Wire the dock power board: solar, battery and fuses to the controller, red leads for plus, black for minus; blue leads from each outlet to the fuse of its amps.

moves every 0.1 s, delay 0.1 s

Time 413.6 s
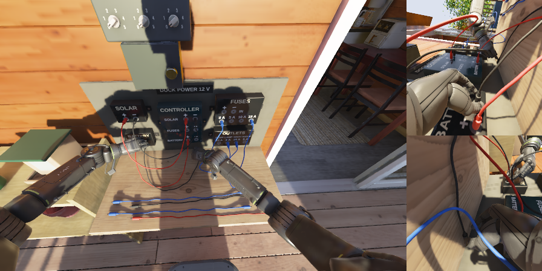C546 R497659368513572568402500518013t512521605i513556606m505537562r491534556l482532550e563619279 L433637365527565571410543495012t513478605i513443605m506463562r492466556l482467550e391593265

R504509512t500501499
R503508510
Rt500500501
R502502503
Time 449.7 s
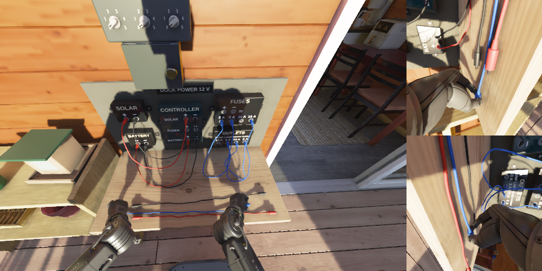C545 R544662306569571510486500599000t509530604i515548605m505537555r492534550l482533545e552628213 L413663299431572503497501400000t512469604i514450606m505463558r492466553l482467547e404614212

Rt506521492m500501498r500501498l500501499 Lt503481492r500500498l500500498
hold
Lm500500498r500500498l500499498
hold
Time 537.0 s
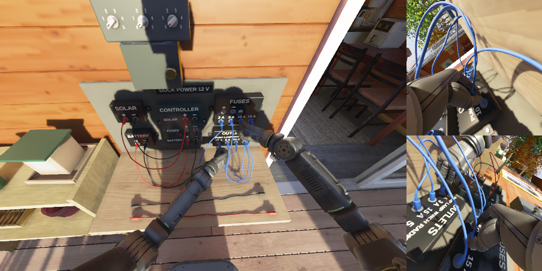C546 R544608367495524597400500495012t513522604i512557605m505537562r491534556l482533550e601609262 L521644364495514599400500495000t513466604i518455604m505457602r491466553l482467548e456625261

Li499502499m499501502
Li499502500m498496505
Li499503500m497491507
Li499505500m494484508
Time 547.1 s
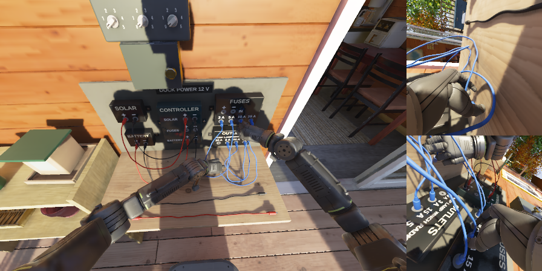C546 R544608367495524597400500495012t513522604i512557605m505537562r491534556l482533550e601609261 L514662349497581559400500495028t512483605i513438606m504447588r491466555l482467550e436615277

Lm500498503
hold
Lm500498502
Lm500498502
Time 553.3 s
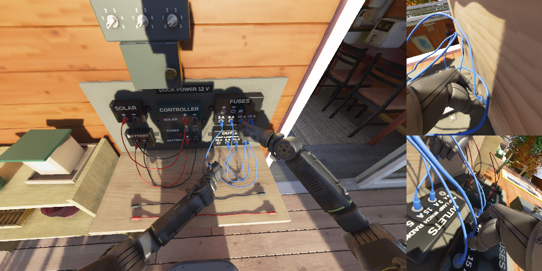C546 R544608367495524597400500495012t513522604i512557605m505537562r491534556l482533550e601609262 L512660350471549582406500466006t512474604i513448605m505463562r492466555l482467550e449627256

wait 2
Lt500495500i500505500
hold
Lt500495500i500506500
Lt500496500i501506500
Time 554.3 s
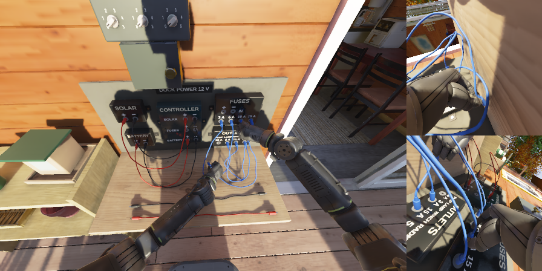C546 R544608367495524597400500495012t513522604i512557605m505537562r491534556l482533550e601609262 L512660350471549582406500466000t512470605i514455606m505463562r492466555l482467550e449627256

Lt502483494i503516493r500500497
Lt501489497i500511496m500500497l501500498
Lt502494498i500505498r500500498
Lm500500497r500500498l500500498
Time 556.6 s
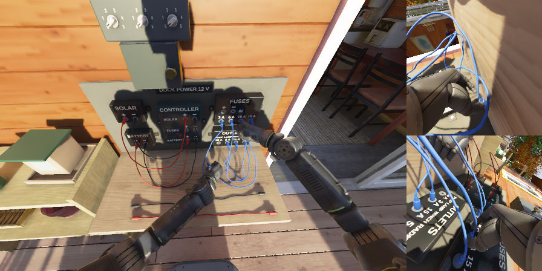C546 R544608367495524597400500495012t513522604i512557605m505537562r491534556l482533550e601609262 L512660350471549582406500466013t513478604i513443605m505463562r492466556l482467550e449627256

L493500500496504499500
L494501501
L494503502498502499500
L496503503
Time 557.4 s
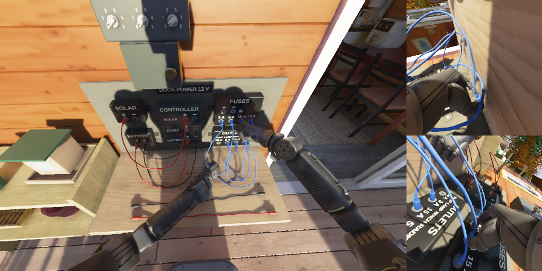C546 R544608367495524597400500495012t513522604i512557605m505537562r491534556l482533550e601609262 L509661351474553581405500470013t513478604i513443605m505463562r492466556l482467550e444626259

L499500501t500497500i500502500
Lt500495500i500504500
Li500504500
L499499500t500496500i500504500
Lt500496500i500504500
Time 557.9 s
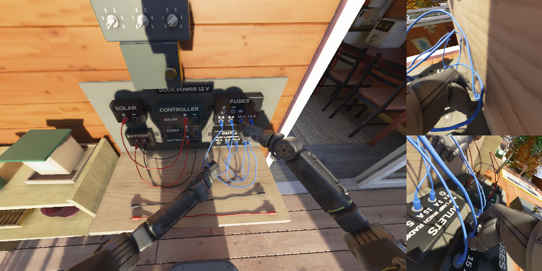C546 R544608367495524597400500495012t513522604i512557605m505537562r491534556l482533550e601609261 L509662352475553581405500470007t513474604i513447605m505463562r492466556l482467550e444626259

Lt500496500i500504500
Lt500496500i501505500
Lt500496498i501505498r500500499
Lt501488495i502512495m500500498r500500498l501499498
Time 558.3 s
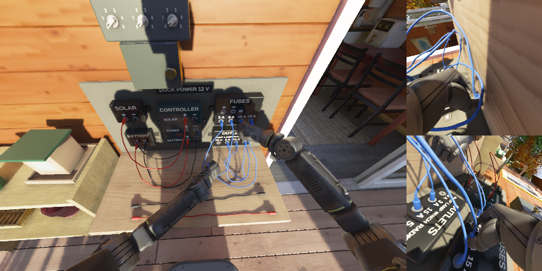C546 R544608367495524597400500495012t513522604i512557605m505537562r491534556l482533550e601609262 L509661352475553581405500470003t513472605i513449606m505463562r492466556l482467550e444626260

Lt502480492i503518492m500500497r500500497
Lt502480492i503518492
Lm500500497r500500498l500500498
Lr500500498
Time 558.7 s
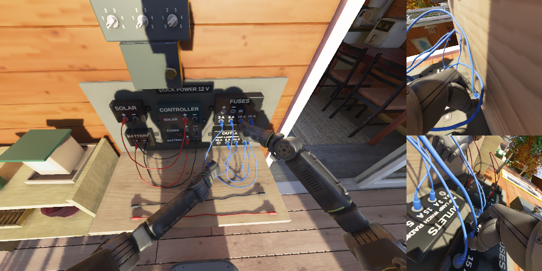C546 R544608367495524597400500495012t513522604i512557605m505537562r491534556l482533550e601609262 L509662352475553581405500470001t513470604i513451605m505463559r492466553l482466547e444626260

Lm500500497r500500498l500500498
Lr500500498l500500498
L500496500501502500500
L501492500503503501500i503518492m500500498r500500498l500499498
L505483502505505501500
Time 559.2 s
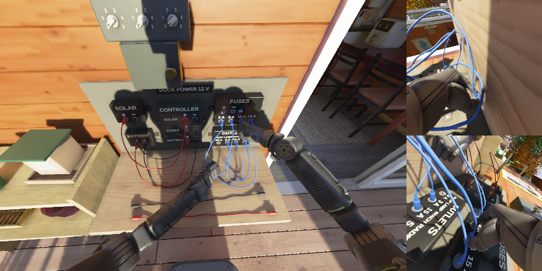C546 R544608367495524597400500495012t513522604i512557605m505537562r491534556l482533550e601609262 L509661352475552581404500471001t513470604i514451605m505463556r492466550l482466545e444626260

L508474504507507501500
L514468508508509501500t503482493m500499498r500499498l500499499
L518465511509510502500
L522467516509510502500t506482493i500519492
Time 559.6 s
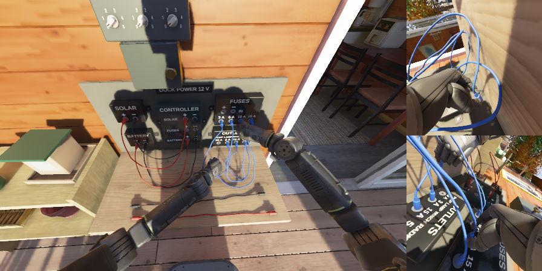C546 R544608367495524597400500495012t513522604i512557605m505537562r491534556l482533550e601609262 L512654354481546586403501478000t511470604i517451605m505462554r492466548l482465543e442625262

L524470519509510502500
L521476522509509501500t506485494i500516493r499499499
L516482523509509501500
L509489519508508501500t501490497i501509497
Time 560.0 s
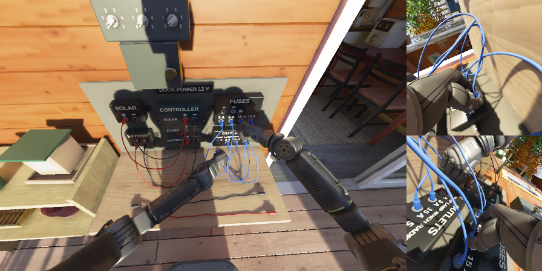C546 R544608367495524597400500495012t513522604i512557605m505537562r491534556l482533550e601609261 L520645360489538592401500487001t515470604i513450605m505462553r491465547l482465543e444621269

L504494514507507501500r500499500
Li502510496
Lt499489496i502511496
Lt499488496
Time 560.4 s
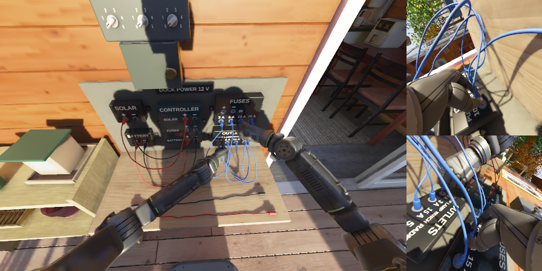C546 R544608367495524597400500495012t513522604i512557605m505537562r491534556l482533550e601609261 L522643364495531595400500494002t515471604i513450605m505462553r491464547l482465543e445619274

Li502512496
hold
Lt500487495i502513495
Li502514495
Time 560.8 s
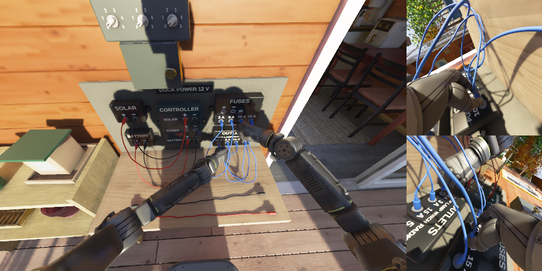C546 R544608367495524597400500495012t513522604i512557605m505537562r491534556l482533550e601609261 L522643365495531595400500495002t514470604i513450605m505462553r491464547l482465543e445619274

L500498501
L500497503t500486495
Li503515494
L500498503
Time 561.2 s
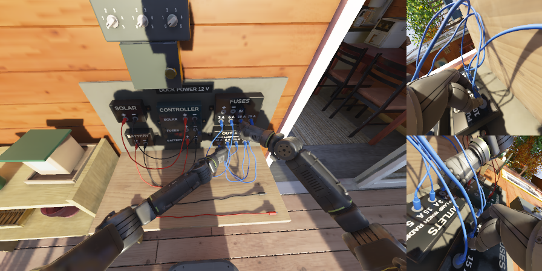C546 R544608367495524597400500495012t513522604i512557605m505537562r491534556l482533550e601609261 L522643365495531595400500495002t514470604i513450605m505462553r491464547l482465543e445618274

L500498502t500485494i503516493
hold
L499499502t501484494i502516493
L499499503
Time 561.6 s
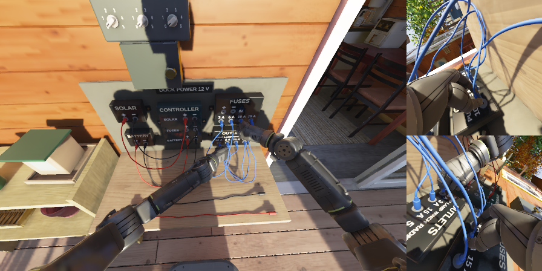C546 R544608367495524597400500495012t513522604i512557605m505537562r491534556l482533550e601609261 L522642366495531595400500495002t513470604i514451605m505462553r491464547l482465543e445618275

L499499504i502516493
L499499504t502483493i502517493
L499499503t502482493
Lt502481492i503518492
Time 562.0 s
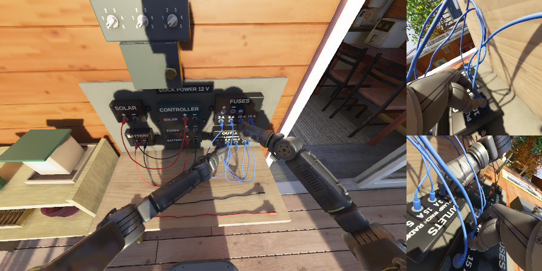C546 R544608367495524597400500495012t513522604i512557605m505537562r491534556l482533550e601609262 L522642367495531595400500495001t514470604i514451605m505462553r491464547l482465543e446617276

hold
hold
L498500502t502474487i505526486
L497500503t502472486i506528485
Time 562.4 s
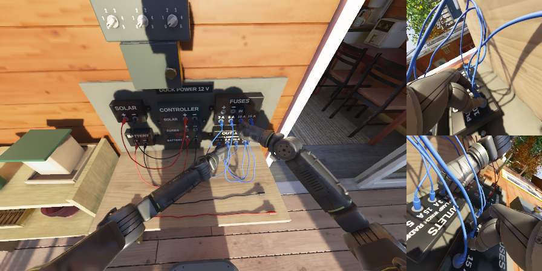C546 R544608367495524597400500495012t513522604i512557605m505537562r491534556l482533550e601609262 L522642368495531595400500495001t514470604i513451605m505462553r491464547l482465543e446617276

L496500504i506528484
L496500505
L496500506
L496500508
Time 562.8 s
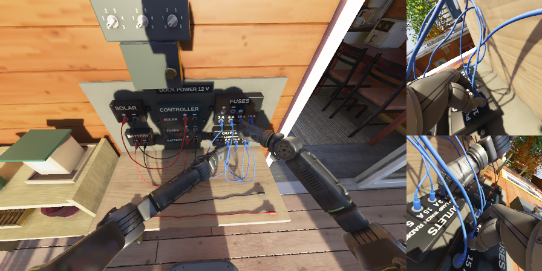C546 R544608367495524597400500495012t513522604i512557605m505537562r491534556l482533550e601609262 L522642368495531595400500495000t514469604i513451605m505462553r491464547l482465543e446617277

L497500510
L497499511
hold
hold
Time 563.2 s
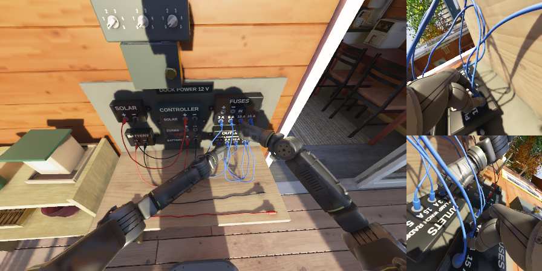C545 R544608367495524597400500495012t513522604i512557605m505537562r491534556l482533550e601610263 L522642370495531595400500495000t515469604i513451605m505462553r491464547l482465543e446617278

hold
hold
hold
L496500503t501474487i505525487
L495500502t501476489i505523489
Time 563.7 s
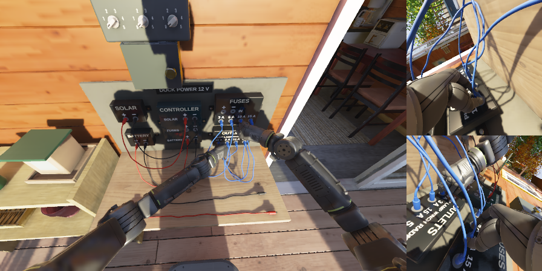C545 R544608368495524597400500495012t513522604i512557605m505537562r491534556l482533550e601610262 L521643370495531595400500495000t515470604i513451604m505462553r491464547l482465543e446616278

Lt500478490i504522490
Lt500479491i504521491
L496500502t501480492i504521491
Li504520491
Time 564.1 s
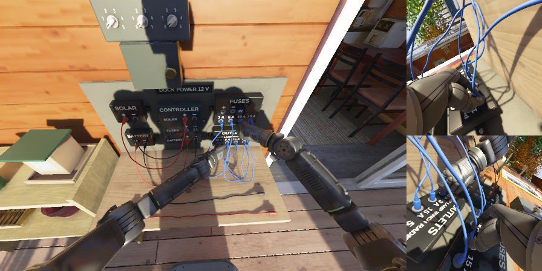C546 R543608367495524597400500495012t513522604i512557605m505537562r491534556l482533550e601609262 L521643370495531595400500495001t515469604i513450605m505462553r491464547l482465543e446616278

Lt501481492i504520491
hold
hold
L496500501
L495500500t500482493
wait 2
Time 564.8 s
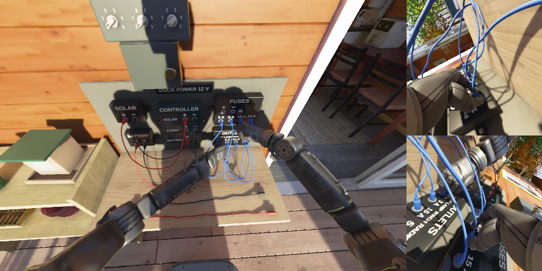C546 R543608367495524597400500495012t513522604i512557605m505537562r491534556l482533550e601609262 L521643369495531595400500495001t514469604i513449605m505462553r491464547l482465543e445616277

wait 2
R498498498499502500500 L497499500t501491497i502511497
R498496496498505501500 L498499499499500500500t500501500i500501500
R497491492497509502500 L499495497496500500500i500499500
R497487487496512503500 L500491492494500500500t500502500
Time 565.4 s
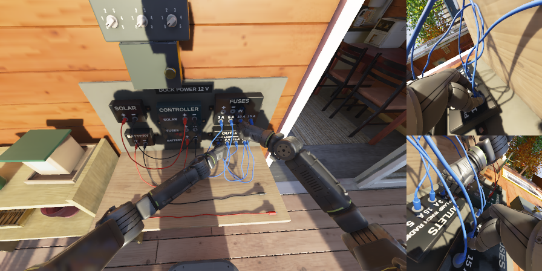C546 R543608367496525597400500496012t513522604i512557605m505537562r491534556l482533550e600610261 L520643369495531595400500495002t514469604i513448606m505462553r491464547l482465543e445616277

R499484479496515504500 L499485481492500499500t500502500i500499499
R501482473495516504500 L498482468490500499500t500503500i500499499
R503482467495517504500 L495482455489500499500t500506500i500496500m500501503r500502502l500502502
R505483464495517504500 L491484446488500500500t499506500i500498500r500503503l500501502e467499492
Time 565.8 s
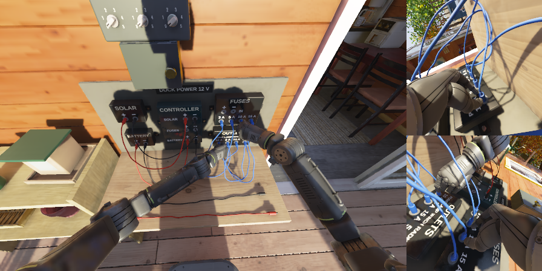C546 R543604362508529595400496509012t513522604i512557605m505537562r491534556l482533550e594616257 L521639365496538593400500495005t514471604i513446605m505462553r491464547l482465543e440615279

R506489463495518505500 L488488440487500500500i500499500m500502506r500501505l501502505
R508496462495518505500e468521469 L485490438487499499500m500501506r500500504l500500503
R509505463495517504500e467520465 L484492439487496499500m500501503r500500502l500500502
R510513465495517504500e467518461 L483493441487491499500m500500502r500500502l500500501
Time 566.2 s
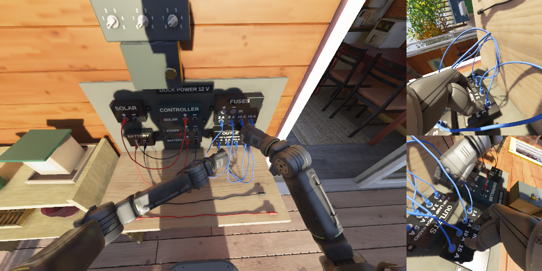C546 R546601350524536590405492529012t513522604i512557605m505537562r491534556l482533550e584625246 L517636346495551586400500495011t513477604i513444605m506464560r491466552l482467547e429616274

R509520467495517504500 L482494444487486500500m500500502l500500501
R509525469495517504500 L480495446487482500500r500500502l500500501
R509527471494517504500 L476497449487480501500m500499501r500500502l501500501
R509528472494516504500e472505459 L470499452488478502500m500499501
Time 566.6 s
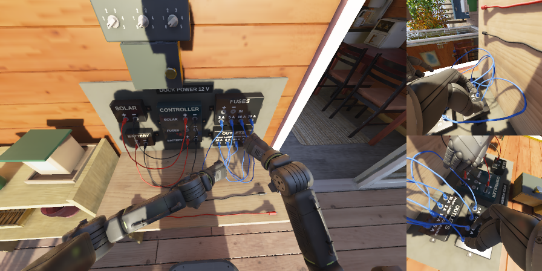C546 R549606341536541584411490544012t513522604i512557605m505537562r491534556l482533550e576628237 L513634331487560579401499484011t513477604i513444605m506465561r492466554l481466548e427619267

R510529473494516504500e483500461 L463503458489477502500
R510529473494516504500e493496463 L456506464490476503500l500500501
R510529474495517504500e499494466 L450510472491476503500e497515452
R510530474495517504500e502493469 L445513480493476503500e504518438
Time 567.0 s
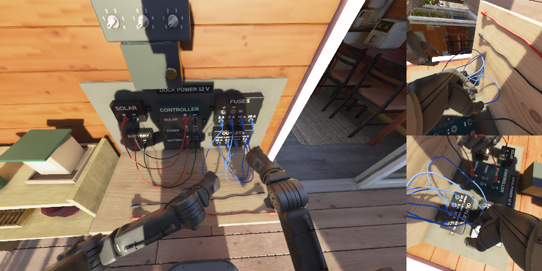C546 R553615333548548574420489559012t513522604i512557605m505537562r491534556l482533550e570629225 L502635318470569566407495463011t513477604i513444605m506464562r492466555l482467549e426624258

R510531475495516504500e503493472 L441516486495475503500e510518428
R511531477495516504500e502493476 L439517490497475503500l500501500e515514426
R511533480495516504500e496495479 L438518492499475504500e519509428
R510534483494516504500e496496484 L437519493500475504500e524505430
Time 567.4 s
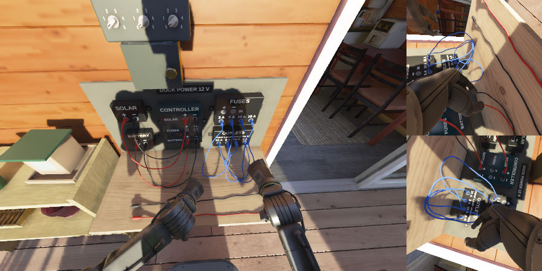C546 R557626324558554561433489574012t513522604i512557605m505537562r491534556l482533550e570626214 L483640312453572550421490440011t513477604i513444605m506464562r492466555l482467550e429629234

R509536486494516504500e498497490 L436520494502475504500e526501435
R508537489494516504500e502499497 L436520494503475503500e525497442
R507537492495516504500e502501502 L436520493505475502500e517495453
R507536496495517505500e500503507 L437519493505475502500e508494464
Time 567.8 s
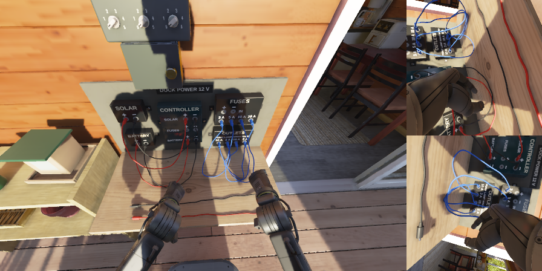C546 R559636320564560549445491583012t513522604i512557605m505537562r491534556l482533550e570626212 L466645311441571539436489424011t513477604i513444605m506464562r492466555l482468550e434630220

R505533498495517505500e498504511 L440518493506475501500e499494475
R505530500494517505500e497505515 L444517494506475500500e495494483
R504526500494516504500e496506517 L450515495506475499500
R504522501494516504500e491506516 L456514496506475498500
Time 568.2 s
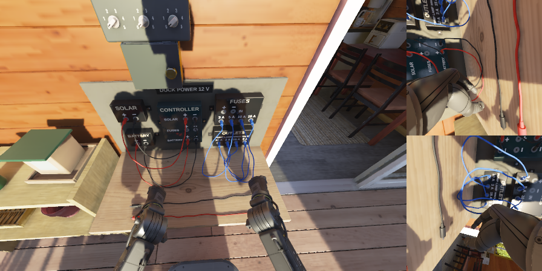C546 R561646319568565534461493592012t513522604i512557605m505537562r491534556l482533550e570627215 L448650309433569526458493410011t513477604i513444605m506464562r492466555l482468550e435628211

R503518501495516504500e484507515 L465511496505476498500
R502514501495516504500 L473509497504477497500
R502509500496513504500 L481506497502480497500
R501506500496510503500 L488504498501483497500
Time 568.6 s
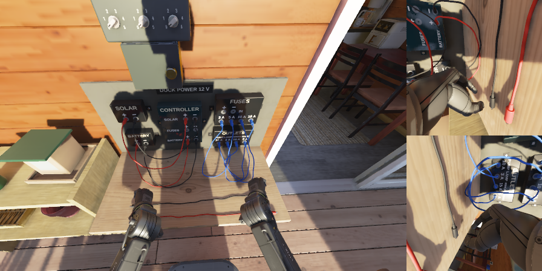C546 R563653318569570516479498598012t513522604i512557605m505537562r491534556l482533550e564629220 L435654307430570511484499401011t513477604i513444605m506464562r492466555l482468550e439628209

L493502499
L497500499500494499500
hold
R500500499500501500500
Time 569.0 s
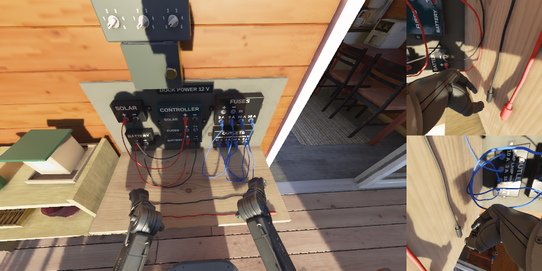C546 R563655318569572510486500599012t513522604i512557605m505537562r491534556l482533550e562630222 L433655306430572503496500400011t513477604i513444605m506464562r492466555l482468550e443629210

hold
hold
hold
hold
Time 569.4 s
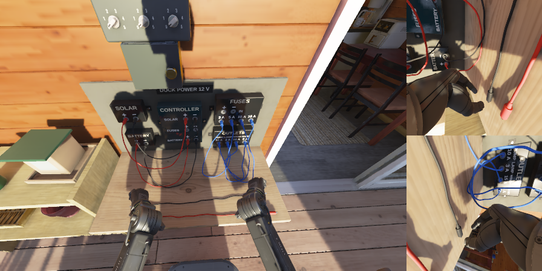C546 R563655318569572509486500599012t513522604i512557605m505537562r491534556l482533550e562630222 L433655306430572502497500400011t513477604i513444605m506464562r492466555l482468550e443629210

R500500500 L500500500
R501500501
L500500501
hold
L500500500
hold
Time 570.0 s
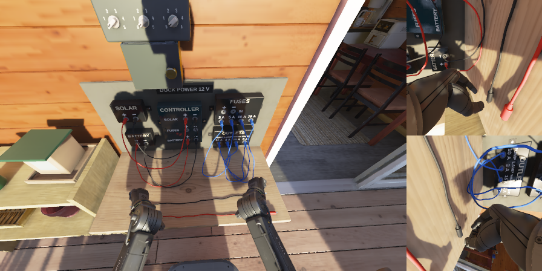C546 R563655319569572509486500599012t513522604i512557605m505537562r491534556l482533550e562630222 L433655307430572502497500400011t513477604i513444605m506464562r492466555l482468550e443629211

hold
R500505499501500495500 L500505499500496504500
R500512499502500490500 L501511499500492507500
R500517499502500488500 L502516499500490509500
R500518499502499489500 L503517499500491508500
R500517499 L502516499500494506500
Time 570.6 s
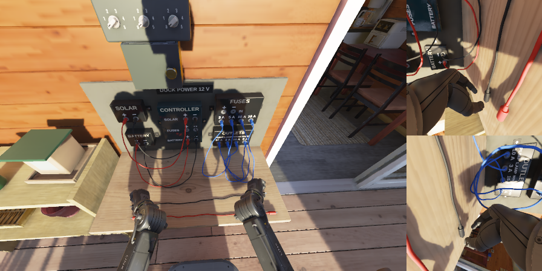C546 R563657319574567510487500599012t513522604i512557605m505537562r491534556l482533550e561630222 L433658306427568498503500400011t513477604i513444605m506464562r492466555l482468550e446629212

R499514499501499496500 L501514499
R499510499 L500510499
hold
hold
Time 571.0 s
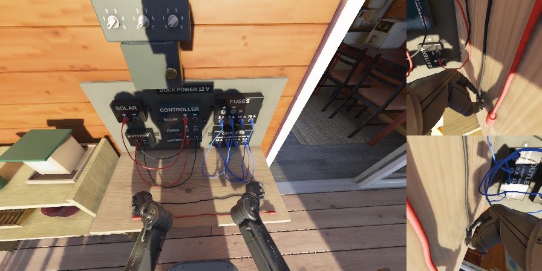C546 R563662319578562511486500599012t513522604i512557605m505537562r491534556l482533550e561630221 L433662306424564494508500400011t513477604i513444605m506464562r492466555l482468550e448630213

hold
Lt500501501
L500500500
Rt500502500i500497500 Lt500499501i500501501
R501500500t500505500i501494500e504500502 Lt500495500i500503500
Re507500503 L499501499t500494500i500504500
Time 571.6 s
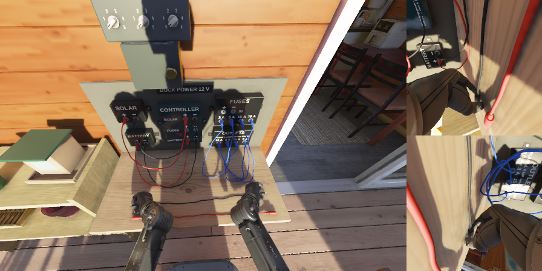C546 R563662319578562512486500599012t513522604i512556605m505537562r491534556l482533550e561630221 L433663306424564494508500400011t512478605i513444605m506464562r492466555l482468550e449630214

Rt500504500i501494500 Lt500493500i500506500
Rt500504500i500494500 Lt501494500
Rt500504500i501494500 Lt501494500i501506500
Rt500503499i501495498 Lt501498499
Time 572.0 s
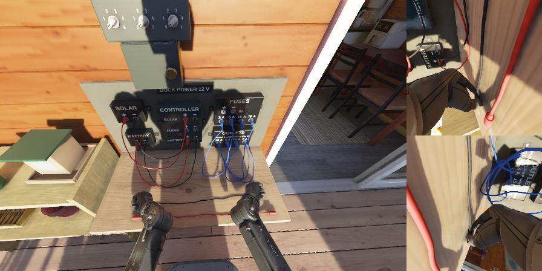C546 R564663319578562512486500599004t513527605i513550606m505537562r491534556l482533550e562630222 L433663306423564494508500400003t512471605i513447606m506464562r492466555l482468550e448630214

Rt501510496i502489495m500500499r500500498l501500499 Lt501491497i502511497m500500499r500500499
Rt502518493i503482492m500500497l501500498 Lt502484494i503518493m500500497r500500497l501499498
Rt501515495i502486495r500500497 Lt503479491i505523489
R500500499t501509497i502492497m500500497l500500498 L499501499m500500497l501499498
